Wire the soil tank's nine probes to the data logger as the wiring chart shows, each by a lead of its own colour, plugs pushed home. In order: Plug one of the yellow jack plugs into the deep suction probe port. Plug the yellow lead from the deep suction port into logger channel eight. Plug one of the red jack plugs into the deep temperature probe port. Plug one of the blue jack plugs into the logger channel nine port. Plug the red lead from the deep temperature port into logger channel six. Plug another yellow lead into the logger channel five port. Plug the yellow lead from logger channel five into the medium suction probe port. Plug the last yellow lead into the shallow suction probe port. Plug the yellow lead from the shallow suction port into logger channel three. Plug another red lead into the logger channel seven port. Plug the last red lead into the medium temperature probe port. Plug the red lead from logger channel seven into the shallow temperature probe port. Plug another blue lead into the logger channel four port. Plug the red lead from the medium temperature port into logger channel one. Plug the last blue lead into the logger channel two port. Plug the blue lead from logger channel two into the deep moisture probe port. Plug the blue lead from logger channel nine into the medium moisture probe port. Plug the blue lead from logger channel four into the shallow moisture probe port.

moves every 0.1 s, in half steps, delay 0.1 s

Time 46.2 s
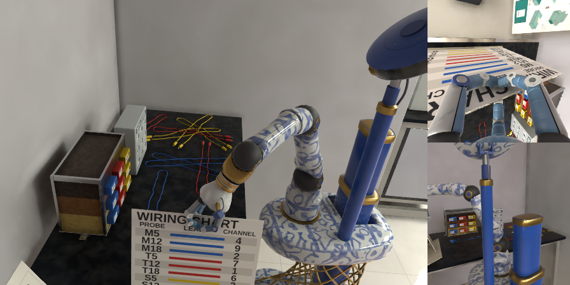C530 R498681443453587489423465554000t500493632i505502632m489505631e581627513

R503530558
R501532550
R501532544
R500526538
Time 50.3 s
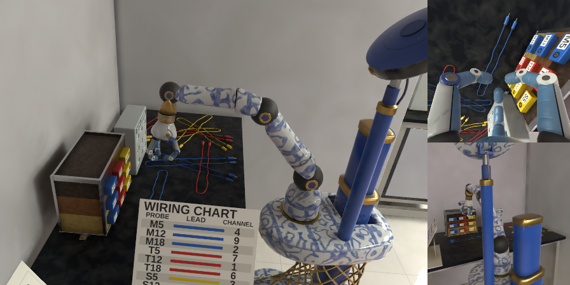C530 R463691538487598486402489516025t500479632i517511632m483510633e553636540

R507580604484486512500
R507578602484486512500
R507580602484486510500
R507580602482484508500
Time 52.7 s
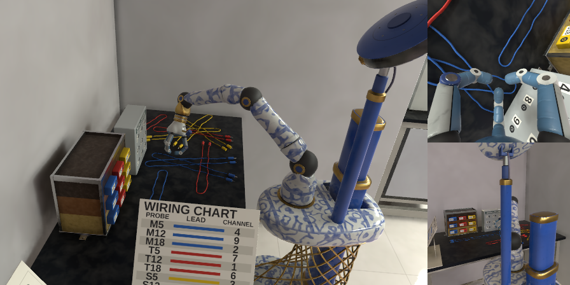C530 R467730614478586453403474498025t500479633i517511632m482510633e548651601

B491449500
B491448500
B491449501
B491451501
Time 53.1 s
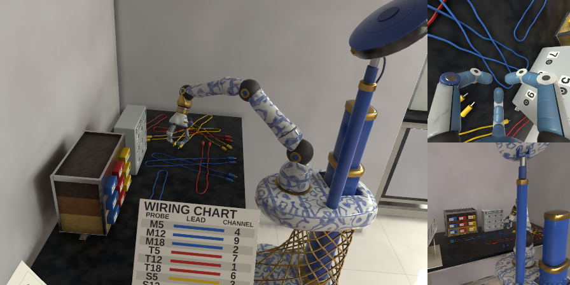C530 R468730636478586453403474498025t500479633i517511632m482510633e549651622

B492454500
B493458500
B493462501
B494467501
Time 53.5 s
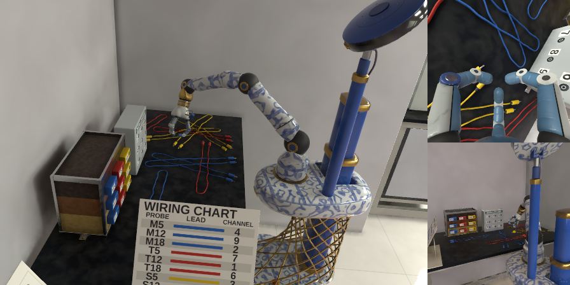C530 R469730657478586453403474498025t500479633i517511632m482510633e550651646

B495473500
R500500498 B497480500
B498486500
B499493500
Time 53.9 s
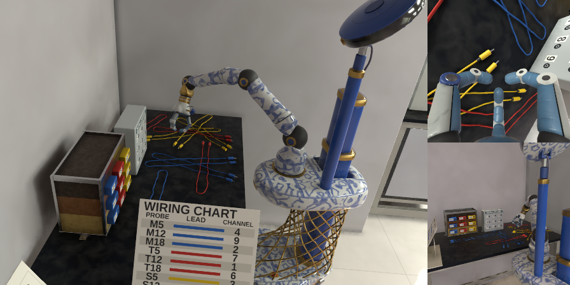C530 R469730666478586453403474498025t500479633i517511632m482510633e550651656

hold
hold
hold
hold
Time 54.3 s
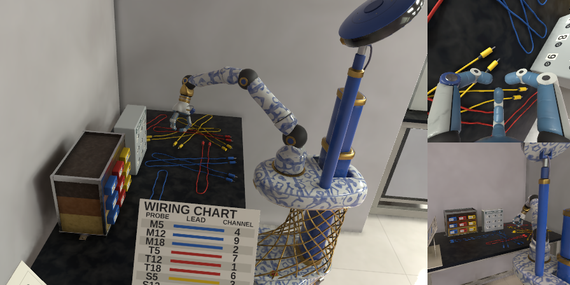C530 R469730667478586453403474498025t500479633i517511632m482510633e550651656

hold
R504510498
R508522496
R508524494
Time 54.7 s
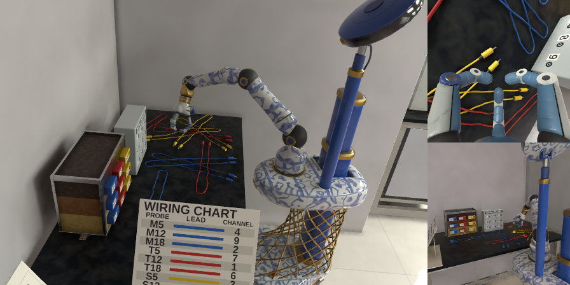C530 R469732666478586453403474498025t500479633i517511632m482510633e550651656

R508522496
R506512498
R502504500
hold
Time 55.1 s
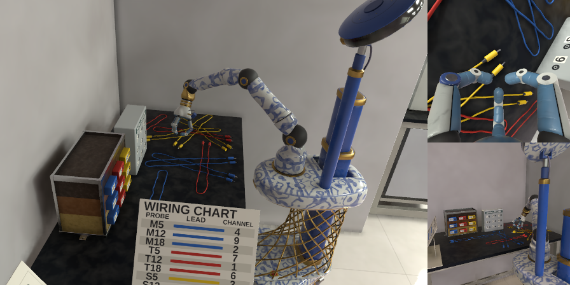C530 R471736665478586453403474498025t500479633i517511632m482510633e550651656

hold
R508510488500512500500
R516520476500524500500
R522526468500532500500
R524532466500534500500
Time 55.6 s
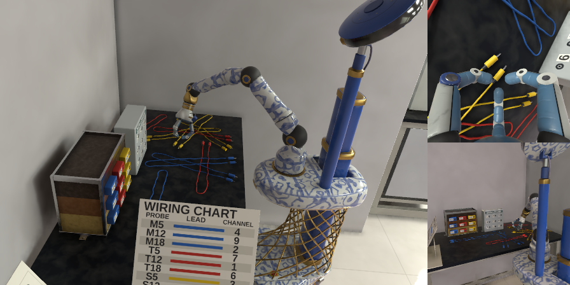C530 R473739662473586456404474509025t500479633i517511632m482510633e552647654

R518536474500526500500
R510534486500514500500
R504526494500498500500
R500516496500486500500
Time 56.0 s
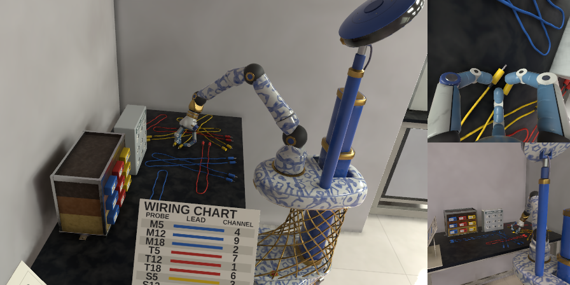C530 R476746657467586460406475523025t500479632i517511632m483510633e555643652

R498506494500478500500
R498506492500474498500
R498506492500472498500
R498506494500476500500t500502501i498498500m502499501
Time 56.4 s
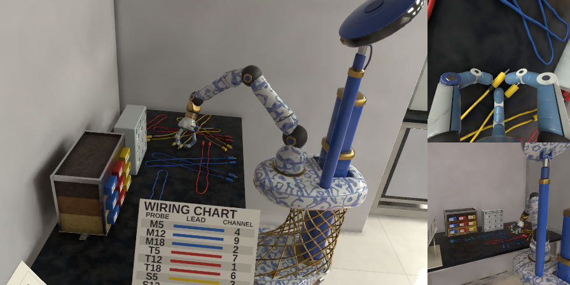C530 R476747656474586456404475509024t500480632i517511632m483510632e553646653

R498508496500486500500t500504501i496497500m503498501
R498508496t500504501m503497501
R496510498t500504501i496498500m504497500
Rt500504500i496498500
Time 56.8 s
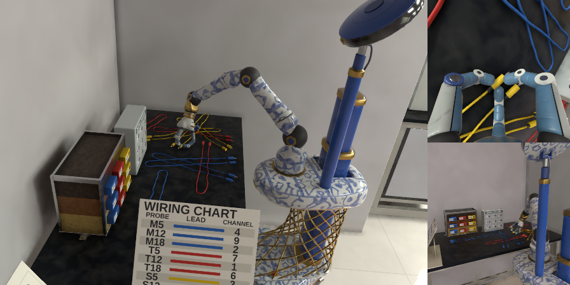C530 R476747656477586454403475501016t500485632i515509632m487508633e551648653

Rt500498500m500499500
Rt500498500m499500500
hold
R500510500
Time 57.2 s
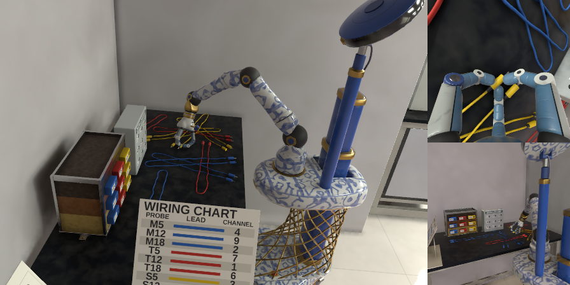C530 R475747655477586454403475501016t500484632i515508632m487507632e551648654

Ri500501501
Rt500502499i497499499m503498498
R500506500t500503499i495498498m505497497
R500488500
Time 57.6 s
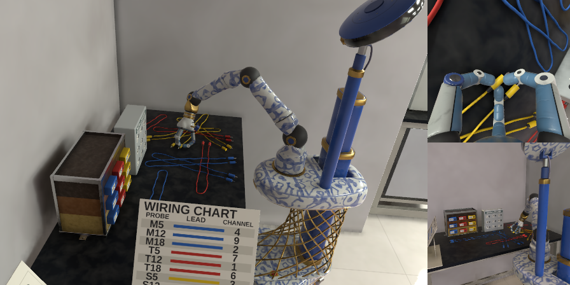C530 R476747655477586454403475501015t500485632i515508631m488507632e551648654

R498464498
R496442482502504500500m503498498
R494438462506512498500i500500501m502498499
R485454426512524494500
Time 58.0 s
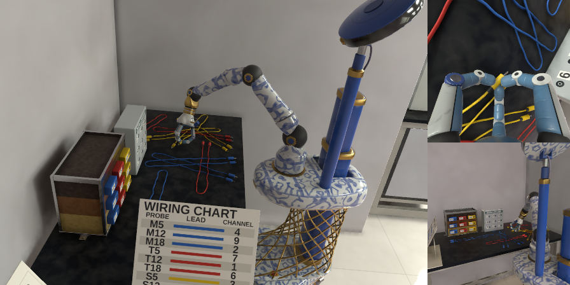C530 R475739653476587456403475503011t500485632i511506630m489508632e553645651

R477472396516536490500
R473480380516540488500t500503499i499499500m504497498
R475482380516540488500i498499499m504496497
R473482380514542490500
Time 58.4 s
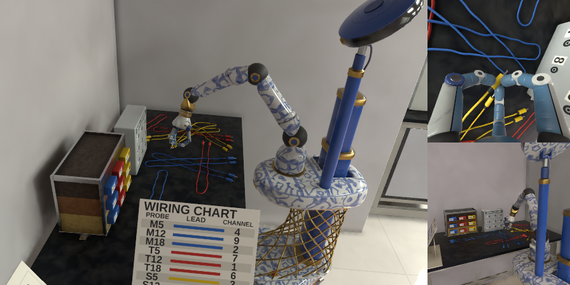C530 R470733632475593472405482525011t500486632i511506631m489508632e556636634

R473484378508542492500i498499499m504496497
R473484378502542500500t500503498
R475486378496542508500
R477484380492542518500
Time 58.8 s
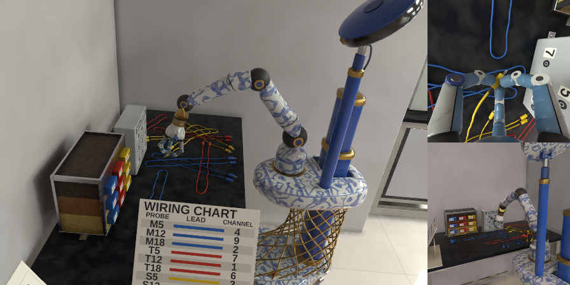C530 R464730606472595484416484552010t500486632i510506630m489508633e556636616

R477486380488542526500
R479486378488540534500
R477486378488540538500
R475490382492540538500
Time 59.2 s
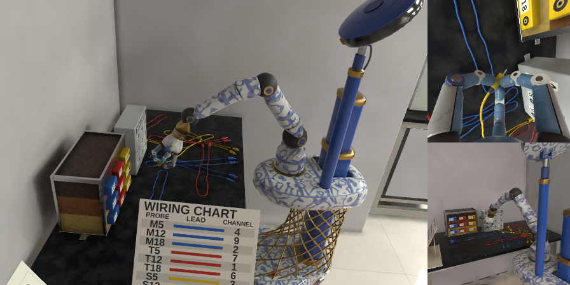C530 R458727581451586490440475576009t500486632i510505630m490508633e561635600

R469498390494538538500i500501500m503495496
R455510416498528530500
R444526448500516520500
R446534480502508510500
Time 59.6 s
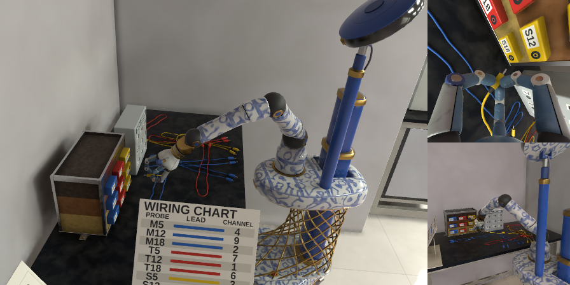C530 R449727561432573501465466588009t500486632i509506630m490508632e567645575

R460530498
R478518504
R490508504500500502500i501501501m502494497
Rt500502499i502501502m501495498
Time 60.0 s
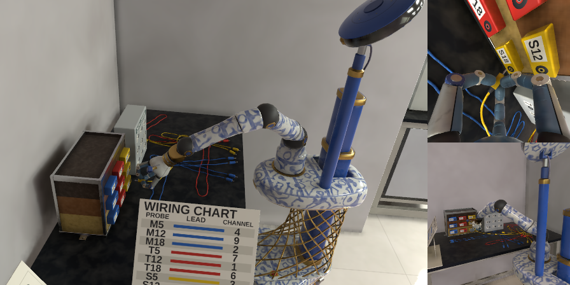C530 R442733560430571503469465588010t500486632i510506630m490508632e561654569

hold
hold
hold
hold
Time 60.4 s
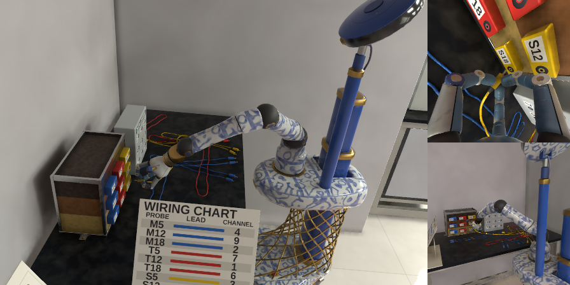C530 R442733560430571503469465588011t500485632i511507631m490508632e561654569

R500498502
hold
hold
hold
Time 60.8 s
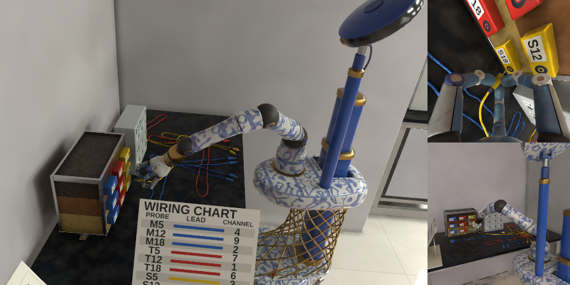C530 R442733560430571503469465588011t500485632i511507631m490508632e561654570

hold
R488506510498504500500
R478514516498508498500
R476516518
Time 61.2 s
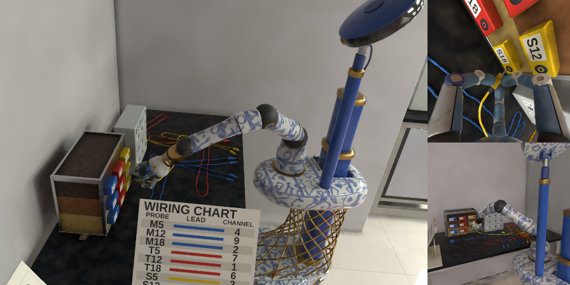C530 R440734561430571504470466589011t500485632i511507631m489508632e560655570

R482514514500504500500
R488512512
R492510508
R494502502
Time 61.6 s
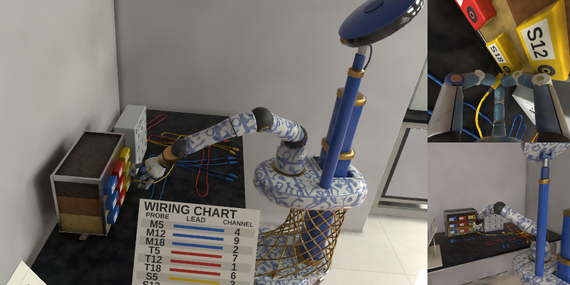C530 R437737564431572506473466590011t500485632i511507631m489507632e556659570

R496496498
R496496496
R496494498i499499500
Ri499499499m503496497
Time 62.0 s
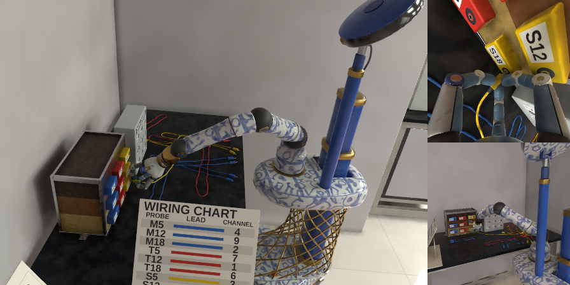C530 R436736564430572506472466590012t500485633i511507631m488507633e555659570

Rt500503498i498499499m504496497
Rt500504498i498499499
hold
Rt500505497i498499498m506495495
R498498500500500504500t500508496i495497496m510493493
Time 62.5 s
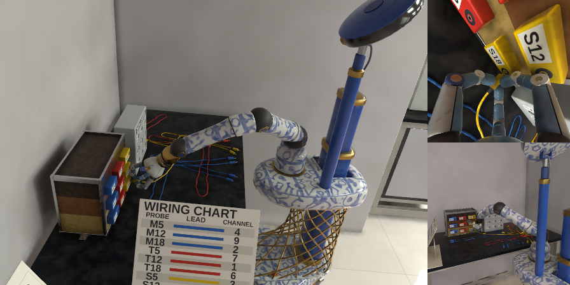C530 R436736564430572506472466590010t500485632i509505630m489507632e555659570

R496498498500500508500t500510494i493496494m512492490
R496498498500500510500m512491490
R494496498500500512500i497498499
R494496498500500512500i499500502
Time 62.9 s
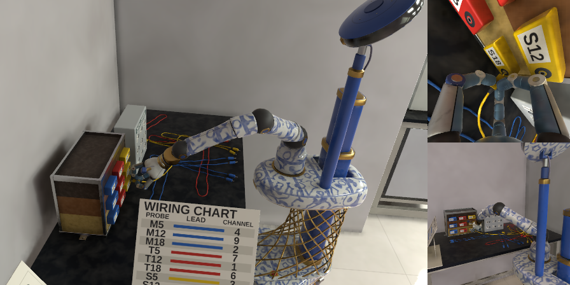C530 R436736564427568506474464590005t500486632i504502625m489508632e557660569

R494496498500500512500i500500502
R494496498500500512500m513490489
R494496498500500510500
R496498498500500506500
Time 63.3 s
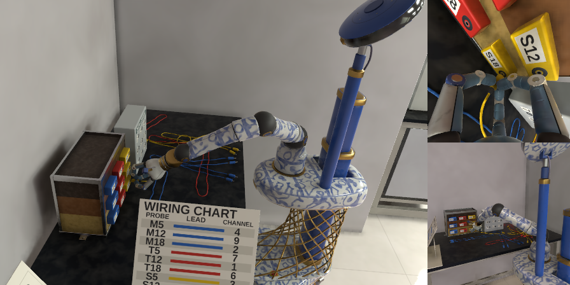C530 R435735563422562506477462590006t500486633i504503626m489507633e559661566

R496496498500500504500
R496498500t500509493i501500502m513490488
hold
hold
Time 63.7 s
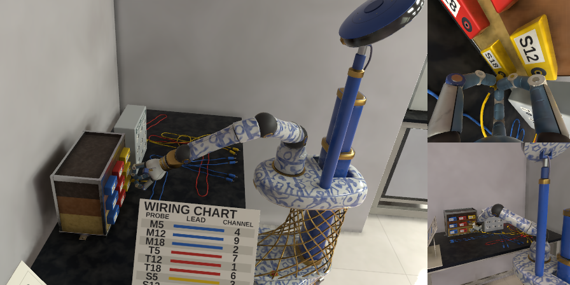C530 R435735563420560506478462590006t500486633i505503627m489507633e559662565

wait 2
R498498500t500507495m510492491
R502500500t500503498i500500501m504497497
R502502500500500506500t500499500i500500499m499500500
R502504498502498514500t500498500i501501500m499500500
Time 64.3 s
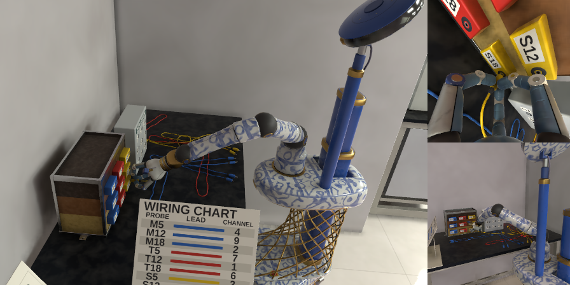C530 R435735564420560506478461590007t500486633i505503628m489508633e560662564

R504504498502498516500t500498500i502501500m498501500
R504506500502498516500t500497500i503502500m497501500
R502506500502498516500t500496500i504502500m496501500
R502504498502498518500t500498500
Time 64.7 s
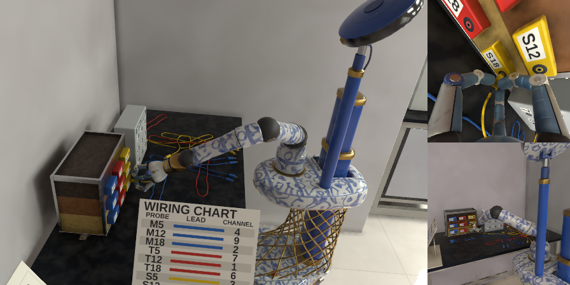C530 R435736564414550506482458589012t500483633i508504627m486509633e563666559

R502506500502498518500t500499500
R502504498500498516500i503502502
R502506500500498516500
R502504500502498514500i503502502
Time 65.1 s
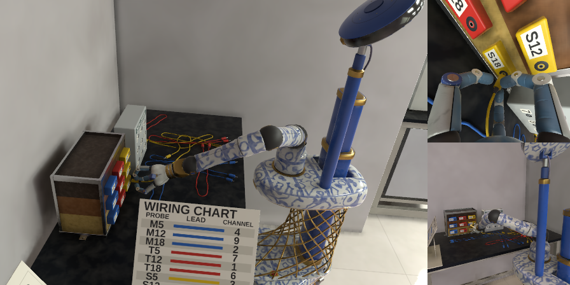C530 R436736563408539505486455588018t500481633i511506628m484510633e566672554

R502502500502500510500
R502500500500500504500
R500500500i500500501
Rt500504500i501501503m503498499
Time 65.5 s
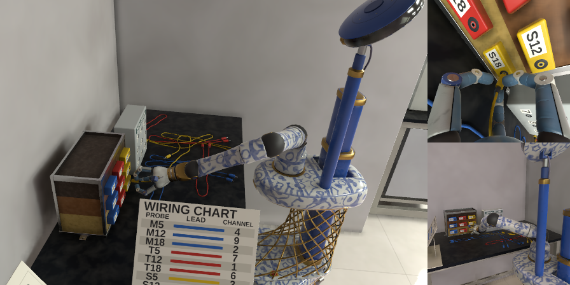C530 R436737563406534505488453588019t500481633i513508630m484510633e567675552

Rt500506500i499499503m505497500
Ri498499502
Rt500505500i496498501m502498500
Rt500504500i500501500m500500499
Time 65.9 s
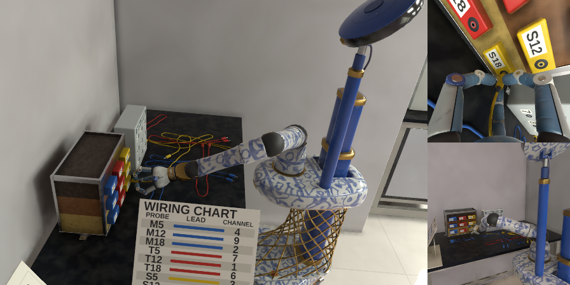C530 R436737563406534505488453588013t500487633i513507633m487508634e567675552

Rt500505500
Rt500502498i495497497m506497497
Rt500507493i486492490m514492490
Rt500510491i482489486m518489486
